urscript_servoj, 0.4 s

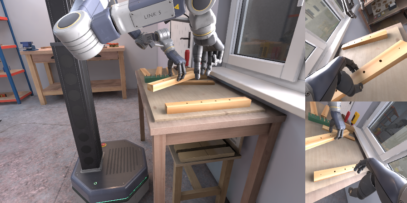R joints 91 57 -72 87 86 -83 -56, 413 -420 940, 0 0 -100, 71 71 0, 52, tips 15 13 124, 24 80 125, 6 80 125, -10 40 66, -22 39 60. L joints 13 47 -84 90 34 -59 20, 415 -114 850, 0 1 -100, -56 83 0, 35, tips 15 -20 124, 23 -70 125, 6 -71 125, -10 -42 56, -22 -42 51. Torso joints 613. Base. Camera 174 -923 1065, 13 91 -39, 99 -15 -2
servoj([1.5886, 1.0000, -1.2502, 1.5269, 1.5083, -1.4537, -0.9817]) # right
rq_move(118) # right
set_thumb([0.015, 0.013, 0.124]) # right
set_index([0.024, 0.080, 0.125]) # right
set_middle([0.006, 0.080, 0.125]) # right
set_ring([-0.010, 0.040, 0.066]) # right
set_little([-0.022, 0.039, 0.060]) # right
servoj([0.2260, 0.8124, -1.4720, 1.5627, 0.5978, -1.0254, 0.3501]) # left
rq_move(162) # left
set_thumb([0.015, -0.020, 0.124]) # left
set_index([0.023, -0.070, 0.125]) # left
set_middle([0.006, -0.071, 0.125]) # left
set_ring([-0.010, -0.042, 0.056]) # left
set_little([-0.022, -0.042, 0.051]) # left
set_torso([0.613])
set_base([0.000, 0.000, 0.0000])

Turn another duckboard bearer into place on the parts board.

servoj([1.5896, 0.9996, -1.2503, 1.5271, 1.5085, -1.4541, -0.9823]) # right
rq_move(117) # right
set_thumb([0.015, 0.014, 0.124]) # right
set_ring([-0.010, 0.040, 0.065]) # right
set_little([-0.021, 0.039, 0.059]) # right
servoj([0.2117, 0.9456, -1.4354, 1.3353, 1.0637, -0.9080, -0.2139]) # left
rq_move(201) # left
set_thumb([0.016, -0.038, 0.120]) # left
set_index([0.023, -0.061, 0.123]) # left
set_middle([0.006, -0.063, 0.122]) # left
set_ring([-0.011, -0.043, 0.056]) # left
set_base([0.000, 0.000, 0.0001])
